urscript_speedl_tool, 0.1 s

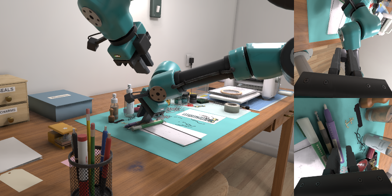R -1 293 897, -36 84 40, -56 -54 63, 17. L -7 82 667, 45 72 53, 40 -69 60, 14. Camera 322, 1 24 97, 100 -3 0

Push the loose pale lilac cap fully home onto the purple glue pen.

speedl(in_tool([0.000, -0.011, 0.008, 0.07, -0.02, -0.02]), a=5) # right
rq_move(207) # right
speedl(in_tool([0.000, 0.000, 0.000, 0.00, 0.00, 0.00]), a=5) # left
rq_move(232) # left
